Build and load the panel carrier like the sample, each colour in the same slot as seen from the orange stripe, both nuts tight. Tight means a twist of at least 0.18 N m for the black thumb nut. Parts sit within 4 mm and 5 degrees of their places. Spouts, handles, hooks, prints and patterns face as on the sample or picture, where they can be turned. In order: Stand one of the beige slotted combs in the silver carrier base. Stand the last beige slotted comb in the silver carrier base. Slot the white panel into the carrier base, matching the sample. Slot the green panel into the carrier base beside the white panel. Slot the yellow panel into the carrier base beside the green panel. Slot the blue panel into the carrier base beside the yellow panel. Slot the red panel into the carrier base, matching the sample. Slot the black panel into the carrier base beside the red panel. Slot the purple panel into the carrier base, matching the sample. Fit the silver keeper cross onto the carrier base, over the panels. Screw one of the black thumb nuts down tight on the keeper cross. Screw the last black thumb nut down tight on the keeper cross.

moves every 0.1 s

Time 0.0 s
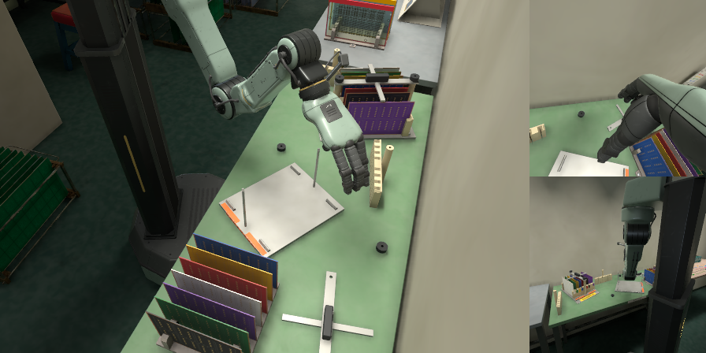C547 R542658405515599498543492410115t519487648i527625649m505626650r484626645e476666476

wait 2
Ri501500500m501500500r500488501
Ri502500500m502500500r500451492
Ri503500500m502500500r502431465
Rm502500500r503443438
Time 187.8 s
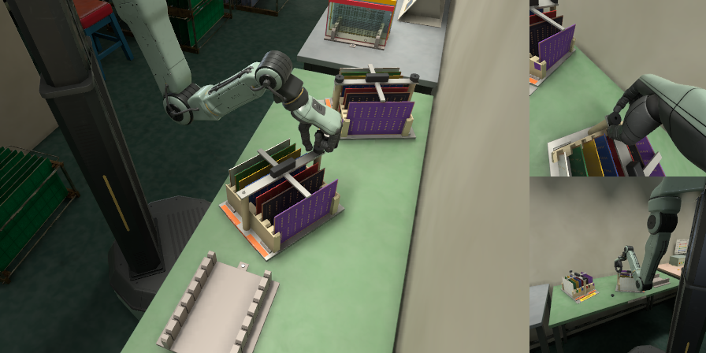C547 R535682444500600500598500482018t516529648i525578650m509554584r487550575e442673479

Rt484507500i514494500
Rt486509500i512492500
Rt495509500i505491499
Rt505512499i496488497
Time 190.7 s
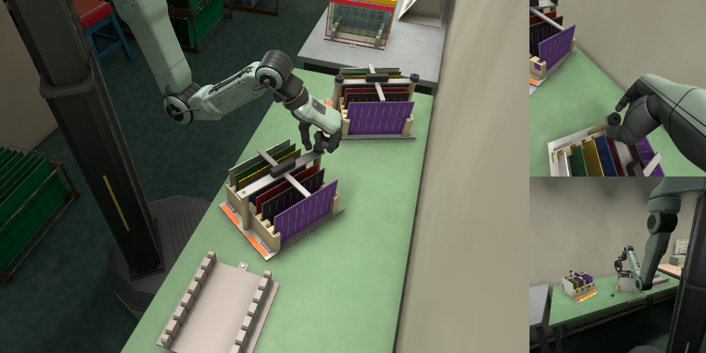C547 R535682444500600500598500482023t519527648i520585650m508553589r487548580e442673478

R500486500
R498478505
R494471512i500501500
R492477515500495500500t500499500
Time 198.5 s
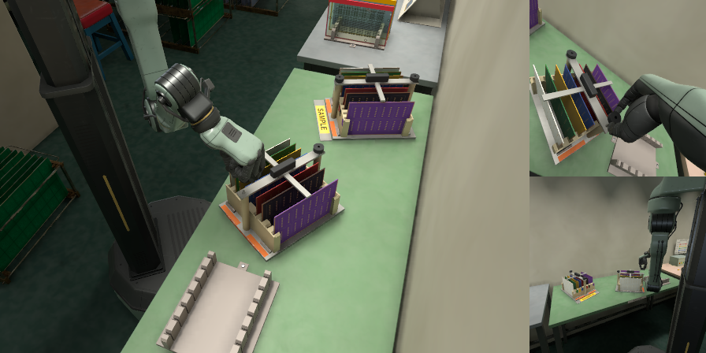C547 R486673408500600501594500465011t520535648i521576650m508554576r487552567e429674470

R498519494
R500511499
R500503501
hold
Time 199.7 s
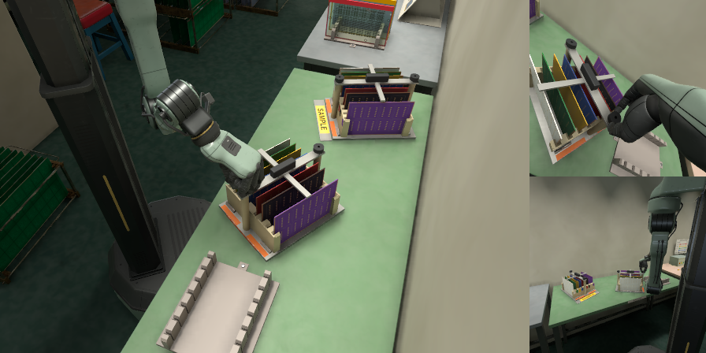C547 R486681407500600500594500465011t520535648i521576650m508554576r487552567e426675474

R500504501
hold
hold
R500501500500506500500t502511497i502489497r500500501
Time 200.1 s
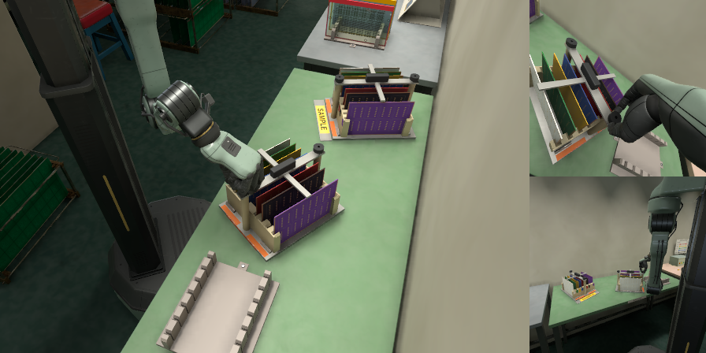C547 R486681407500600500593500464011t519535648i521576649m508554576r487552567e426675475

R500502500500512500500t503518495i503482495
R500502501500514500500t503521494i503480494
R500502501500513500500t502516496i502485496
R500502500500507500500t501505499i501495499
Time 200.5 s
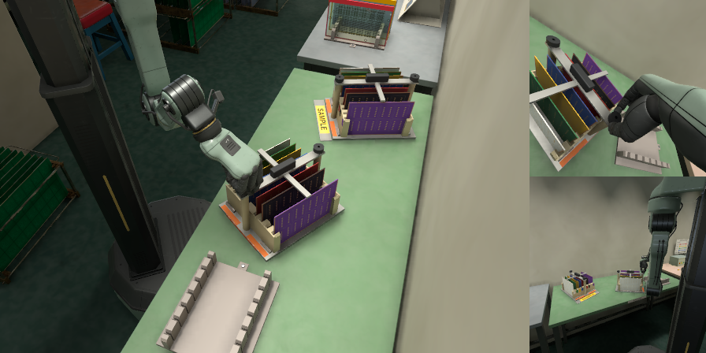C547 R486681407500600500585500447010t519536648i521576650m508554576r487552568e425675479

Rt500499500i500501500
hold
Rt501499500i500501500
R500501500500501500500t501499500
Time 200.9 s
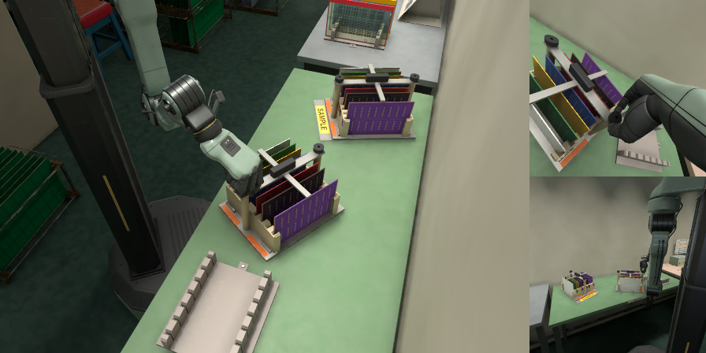C547 R486681407500600500584500446013t519534648i521578650m508554576r487552568e425676479

Rt501499500i500501500
Rt500499500
R500500501i500501499
R498499502
R494498503m500500502r500499501
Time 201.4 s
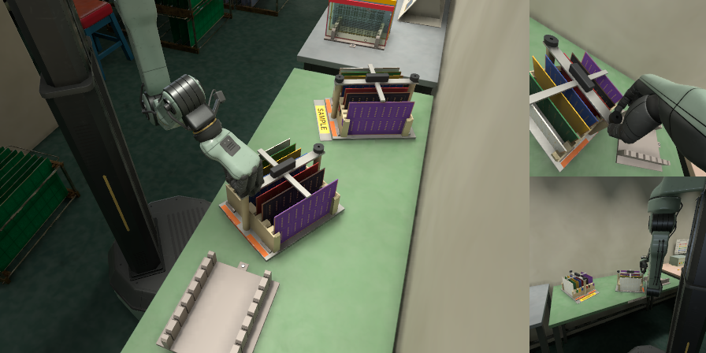C547 R485681407500600500584500446015t519533648i521580649m508554576r487552568e424676480

R486499499
R479500495i500497500
R477500501i500493500r500500501
R479500511i501491499
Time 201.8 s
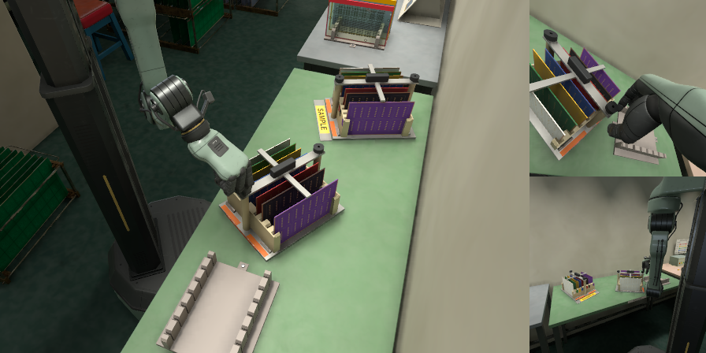C547 R478681406501600500584499446018t519533648i519586650m508554578r487551569e422676482

R489500519i502490499
R501500522i501492499
R514501517i501496499
R523501509i500500499m500499501
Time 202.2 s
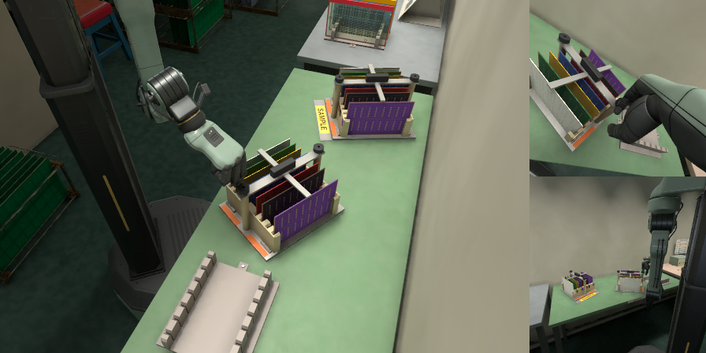C547 R477681414500600500584499446012t519532648i521574649m508554578r487551569e420676488

R523500498t500499500i499505500m500500502r500499503
R519500490i499508502m500500502
R509501484i499509502m500500502
R497500480i499508502m500500502
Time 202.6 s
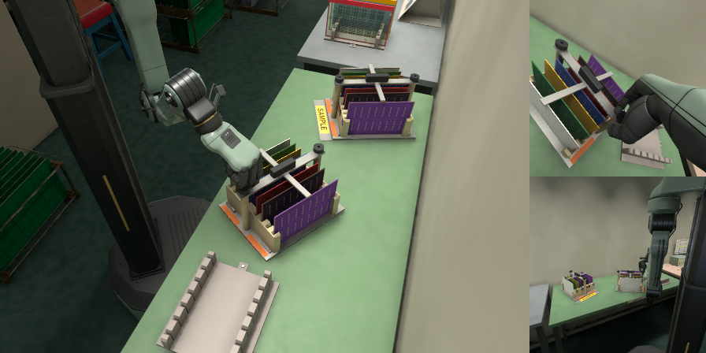C547 R486681411500600500584500446015t519532648i521578649m508553580r487550572e423676483

R485500482500500500500i498506501m500499502
R478500488i499501500
R476501500i499497499
R479501511i500494499
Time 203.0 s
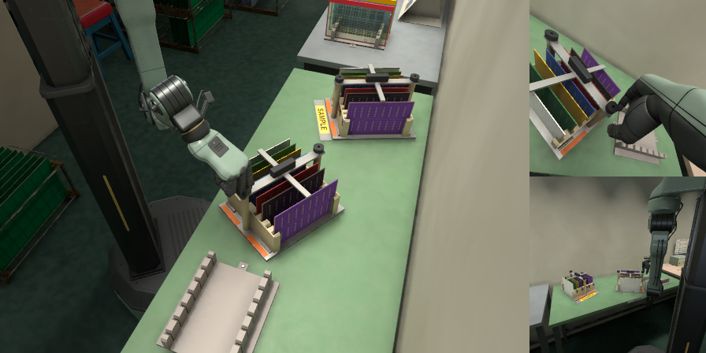C547 R478681406500600500584500446020t519531648i519588651m508552582r487550572e422676482

R489500519i501492499
R501500521i501493499r500500501
R515500517i500496499
R523501510i500499500
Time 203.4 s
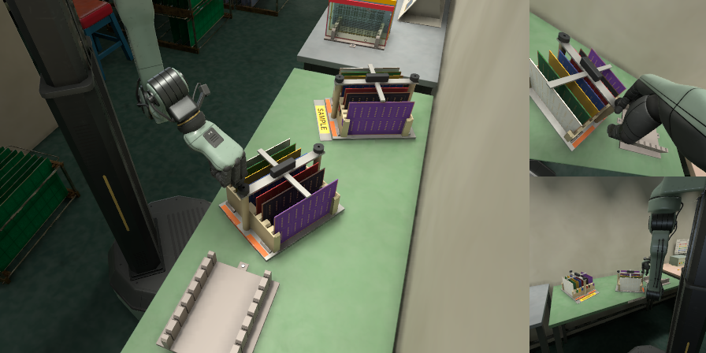C547 R477681414500600500584500446014t519531648i521576649m508552582r487550573e420676488

R524501499
R520501489i499505501
R509500482i499507502
R498500480i499507502
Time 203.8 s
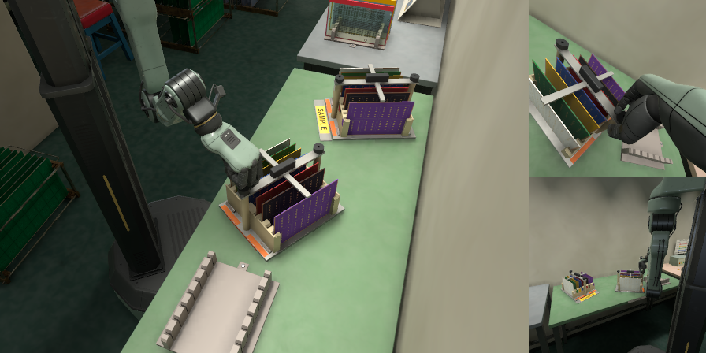C547 R486681412500600500585500447014t519531648i521578649m508552582r487550573e423676483

R486500482i498505501
R478500488
R476500500i499496499
R479500511i501494499
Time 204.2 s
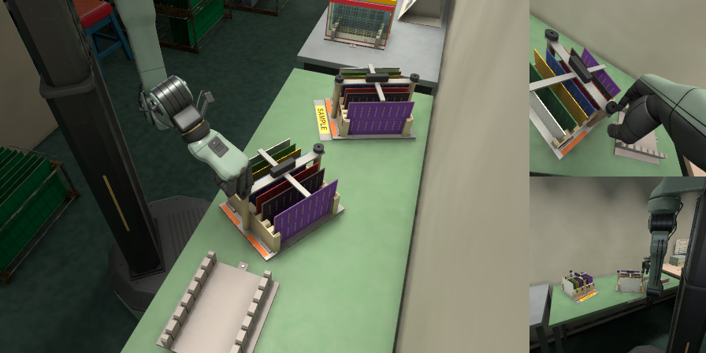C547 R478681406500600500584500446019t519531648i519588651m508552582r487550573e422676482

R489500518i501492499
R500500521i501493499m500500501
R514500517
R524501509
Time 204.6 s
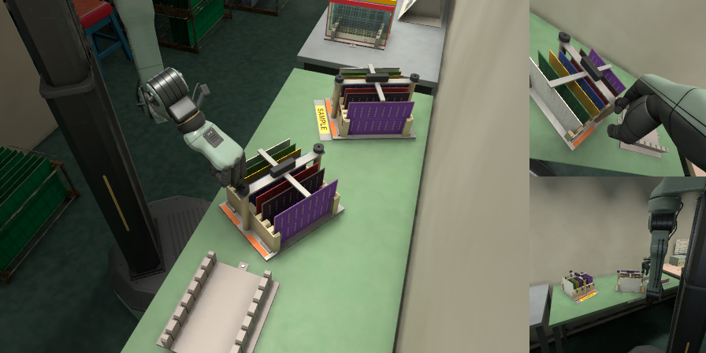C547 R477681414500600500584500446014t519531648i521576649m509552583r487550573e420676488

R525501498
R521501489i499505501
R512500481i499507501
R504500477i499507501
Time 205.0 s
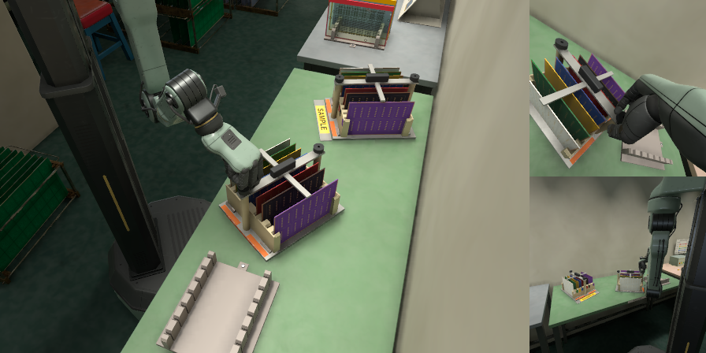C547 R486682411500600500584500446014t519531648i521578649m509552583r487550573e424676482

R500500484
hold
Ri499500500m499500503r500499503
Ri500499500r500499505
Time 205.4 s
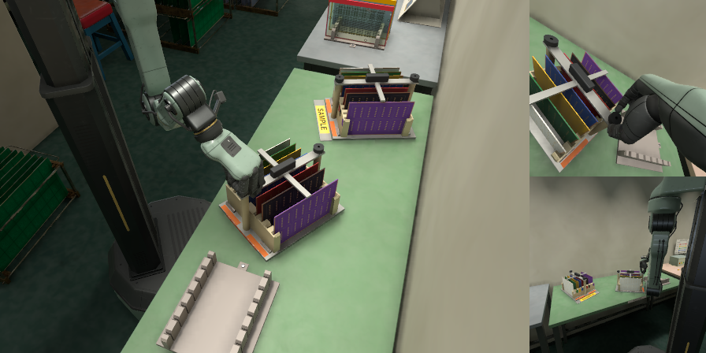C547 R486682407500600500584500446016t519531648i520582650m508552584r487549574e425676479

Rm500500503r500499505
R497500501t500499501m500500503
R494501502
R486501498m500501503r500500501
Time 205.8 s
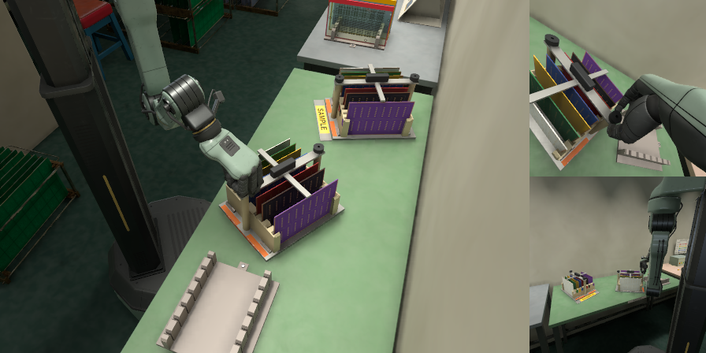C547 R485682407500600500584500446017t519530649i520582650m508552588r487548579e424676480

R479500495
R476500501m500500501
R478500511i500494499
R488500520i500493499
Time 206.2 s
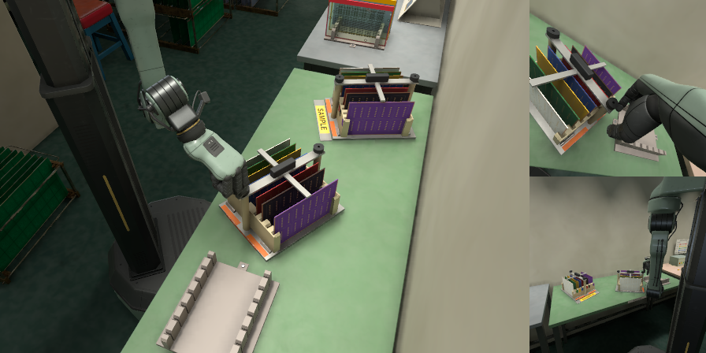C547 R476682408501600500584499446019t519530649i520585650m508552590r487548580e421676484

R500500523i500494499
R515500518i500496500
R525501509
R526501498i499503501
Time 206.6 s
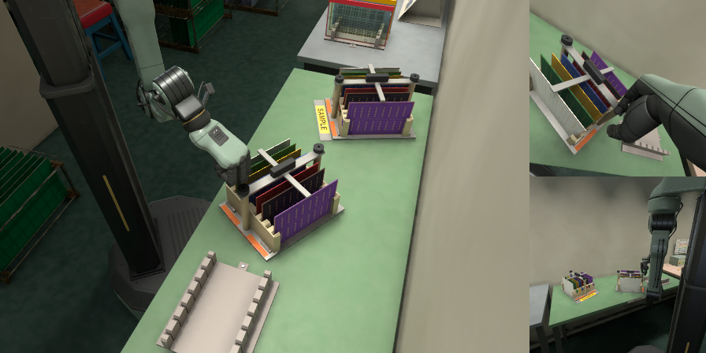C547 R480682415500600500584500446014t519530649i521575649m508552589r487548580e420676488

R521501489i499506501
R509500482i499507501
R498499479i499507500
R486500483
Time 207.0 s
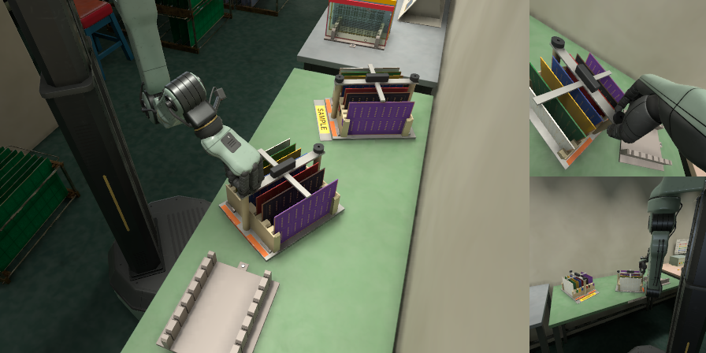C547 R485682409500600500584500446018t519531649i520583650m508552590r487548580e424676481

R477500489
R475500501
R478500512i500496500
R489500519i500494500
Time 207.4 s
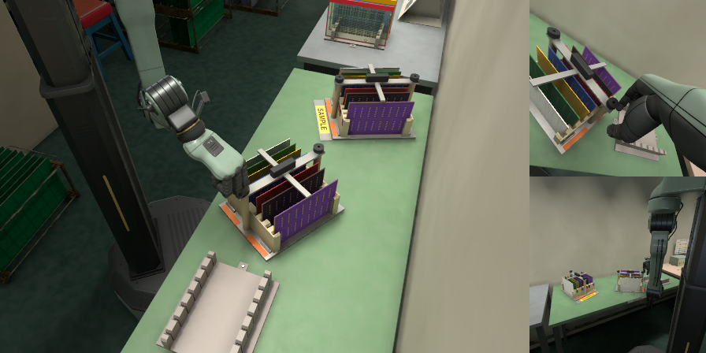C547 R475682408500600500584500446019t519531649i519586650m508552589r487548580e421676484

R501500521i500494500
R515500518
R525501510
R527501499i499503500
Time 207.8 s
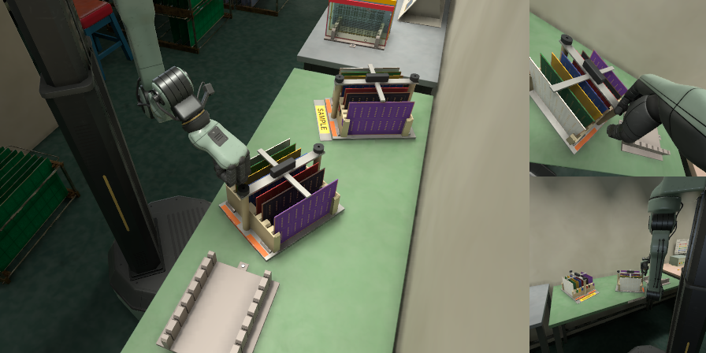C547 R480682415500600500584500446014t519530649i521576649m508552589r487548580e420676488

R523500489i499506500
R513500480i498507501
R504500477
R500500485i499504501
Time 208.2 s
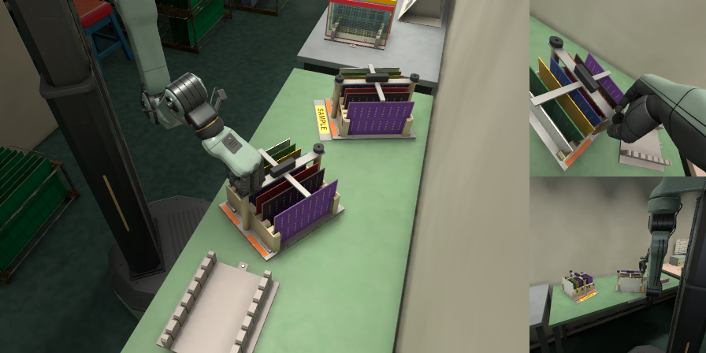C547 R486682408500600500584500446017t519531649i520582650m508552590r487548580e424676480

R500499495i500501500
R500499500i500499500
hold
hold
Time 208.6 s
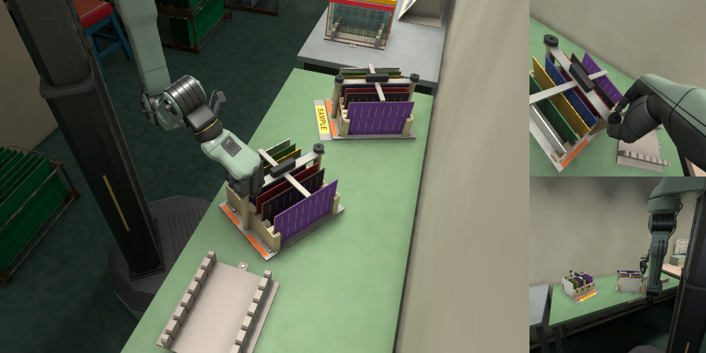C547 R486682407500600500584500446018t519530649i520582650m508552590r487548580e425676479

hold
Rt500505500i500495500
Rt500506500i501493500
Rt500506500i501493500
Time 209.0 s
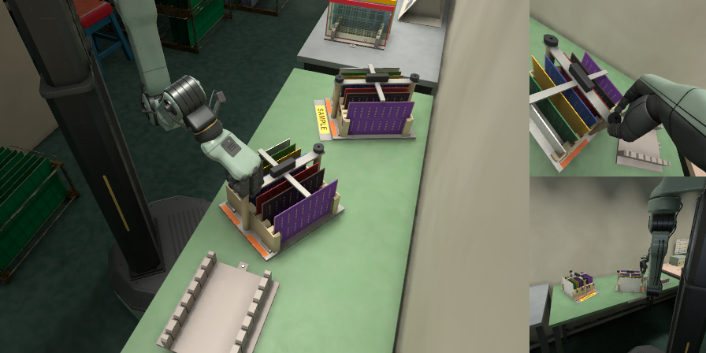C547 R486682407500600500584500446013t519533649i520578651m508552589r487548580e425676480

Rt500500499i501493500
Rt501506498i501495498
Rt501512497i501490497m500500497r500500497
Rt502518496i502485495m500499496r500500496
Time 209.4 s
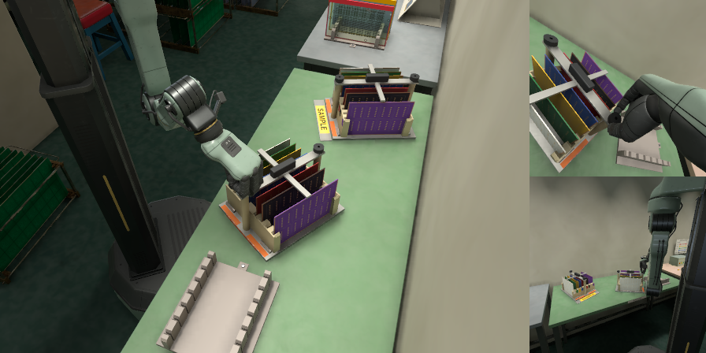C547 R486682407500600500584500446011t519534649i521575650m508552589r487548579e425676480

Rt502518495m500500496
Rm500500496r500500497
Ri503484495m500500496r500500497
Rt502516496m500500496r500500497
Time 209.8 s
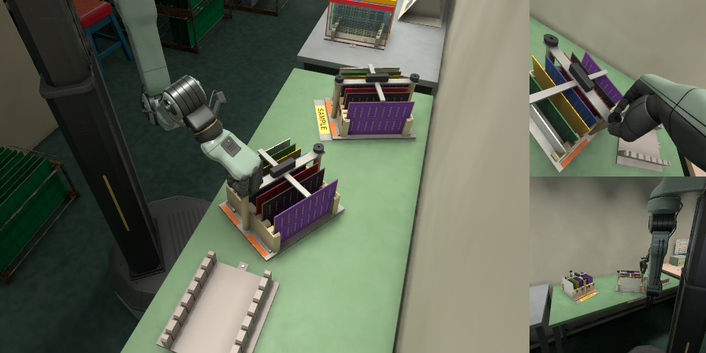C547 R486682407500600500584500446010t519535649i521575650m508552583r487548574e425676480

Rm500500496r500501497
Rm500500496r500501497
hold
Ri502485495m500501497r500501497
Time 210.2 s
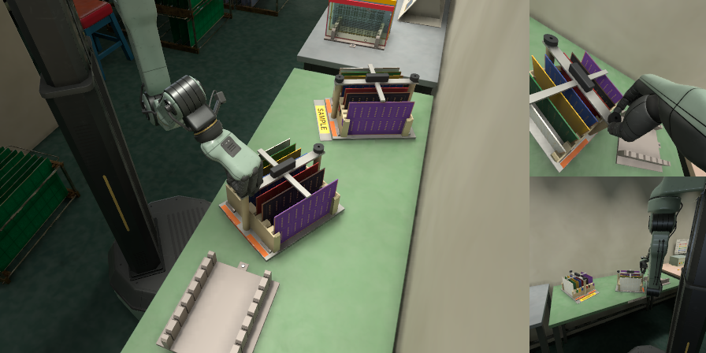C547 R486682407500600500584500446010t519535649i521575650m508552578r487549571e425676480

hold
hold
Rm500501499r500502499
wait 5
Rt501508498i501492498m500500501r500500501
Rt500496500i500504500m500500503r500499502
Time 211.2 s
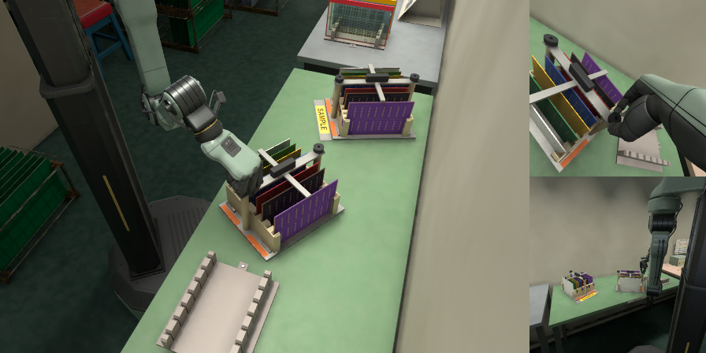C547 R486682407500600500584500446011t519534649i521576650m508554576r487552568e425676480

Rt498496500i502504500r500499503
Rt492498500i508502500m500500503r500499503
Rt486503500i513497500m500500503
Rt484508500i514493500r500500502
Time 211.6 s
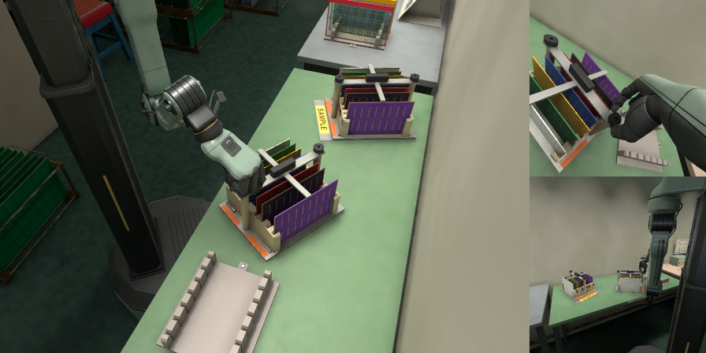C547 R486682407500600500584500446013t508533649i533576650m508554581r487551572e425676480

Rt490509500i509492500m500500502
Rt500511500i501490499r500500502
Rt509513499i494486497m500500501
Rt513515498i492485495m500500501
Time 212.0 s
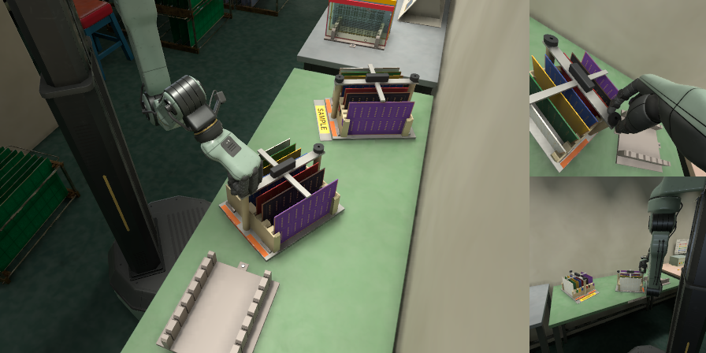C547 R486682407500600500584500446000t503542649i536567650m508554582r487551574e425676480

Rt514509499i493490496
Rm500500501
Rt515509498i494490495r500500501
Rt515511497i494489495
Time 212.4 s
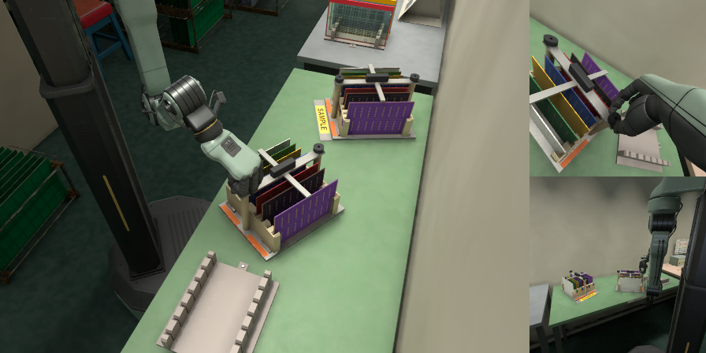C547 R486682407500600500584500446004t507539649i533570650m508554583r487551574e425676480

Rt515512496i493488494
Rt515514496i493487495
Rt514515495i494486494m500500501
Rt513517495i496485495
